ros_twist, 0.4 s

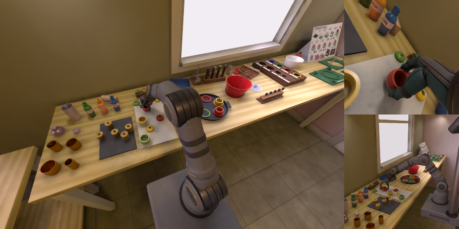R 593 78 37, 0 0 -100, 96 29 0, 50, tips 13 7 104, 20 69 106, 6 69 106. Base. Camera 12 131 613, 61 -24 -76, -36 -93 0

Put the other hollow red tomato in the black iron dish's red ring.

twist: {linear: {x: 0.000, y: -0.011, z: 0.028}, angular: {x: 0.00, y: 0.00, z: -0.02}}
gripper: {position: 0.032}
thumb: {thumb_x: 0.003, thumb_y: 0.022, thumb_z: 0.000}
index: {index_x: 0.001, index_y: -0.014, index_z: -0.001}
middle: {middle_x: 0.000, middle_y: -0.014, middle_z: -0.002}
cmd_vel: {linear: {x: 0.000, y: 0.000}, angular: {z: 0.000}}
